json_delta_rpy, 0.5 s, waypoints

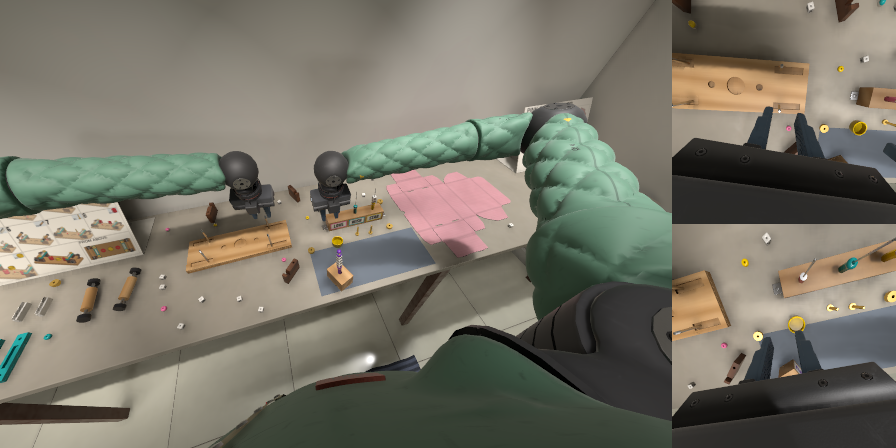R 622 -156 154, 16 -1 -99, -1 -100 0, 31. L 674 53 175, 24 -4 -97, -15 -99 0, 31. Base. Head -17 49. Camera 138 -25 696, 62 -20 -76, -30 -95 0

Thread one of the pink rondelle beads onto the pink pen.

{"right": {"position": {"x": -21.7, "y": 160.0, "z": -48.4}, "rotation": {"roll": 0.0, "pitch": -0.1, "yaw": 0.1}}, "left": {"position": {"x": -12.2, "y": 172.1, "z": -22.8}, "rotation": {"roll": -0.2, "pitch": -2.0, "yaw": -3.6}}, "base": {"forward": 0.0, "left": -0.1, "turn_left": 0.0}, "head": {"pan": 0.1, "tilt": 0.0}}
